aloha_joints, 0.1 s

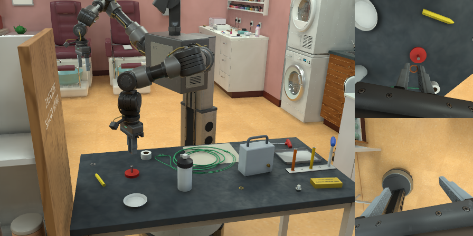R joints -24 136 27 123 -61 31 152, 420 -392 304, 0 0 -100, 0 -100 0, 110. L joints 107 48 -121 97 -70 9 138, 527 399 119, 0 0 -100, 1 -100 0, 19. Torso joints 749. Base. Camera 1080 1519 723, -53 -77 -35, -82 57 0
[1.864, 0.839, -2.115, 1.694, -1.228, 0.155, 2.407, 0.18, -0.423, 2.376, 0.475, 2.139, -1.062, 0.540, 2.649, 1.00, 0.749, 0.000, 0.000, 0.000]

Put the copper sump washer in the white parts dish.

[1.868, 0.848, -2.114, 1.709, -1.229, 0.149, 2.412, 0.15, -0.416, 2.374, 0.476, 2.147, -1.063, 0.539, 2.654, 1.00, 0.750, 0.024, 0.000, -0.027]
